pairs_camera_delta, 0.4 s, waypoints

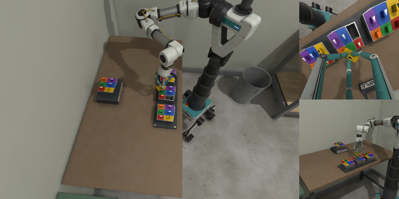R 87 -95 1168, -4 49 87, -90 35 -25, 10, tips 0 -10 198, 10 6 199, -11 6 199. Base. Camera 1946, 0 -50 -86

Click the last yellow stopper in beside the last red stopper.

position x=+59 y=+59 z=-16 rotation rx=-1.8 ry=+15.0 rz=+26.2 grip=-10 thumb thumb_x=+0 thumb_y=+13 thumb_z=-5 index index_x=-22 index_y=-10 index_z=-9 middle middle_x=+22 middle_y=-9 middle_z=-9 | base forward=+0 left=+0 turn_left=+0.0
